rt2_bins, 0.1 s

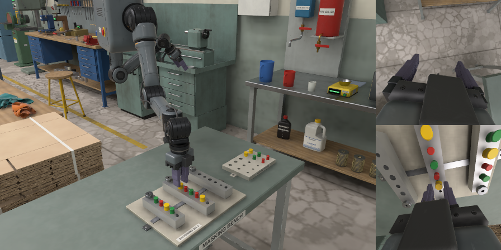R -18 -735 899, 0 0 -100, -95 -32 0, 27. L 430 202 1084, 57 0 -83, 0 -100 0, 94. Base. Camera -405 -1616 1526, 40 83 -39, 90 -44 -2

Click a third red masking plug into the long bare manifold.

0 137 129 129 128 128 128 181 128 128 128 128 128 128 0 128 128 128
